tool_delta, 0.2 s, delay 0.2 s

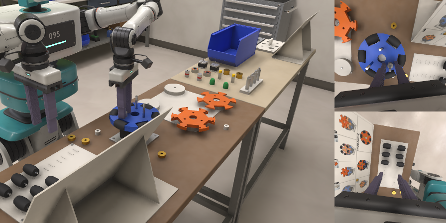R -307 468 749, 0 100 0, -84 0 55, 55. L -115 540 967, 0 100 0, -31 0 -95, 32. Base. Camera 1520, 3 48 88, 100 -6 0

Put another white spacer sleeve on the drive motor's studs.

L489499490500500500500 B500500500
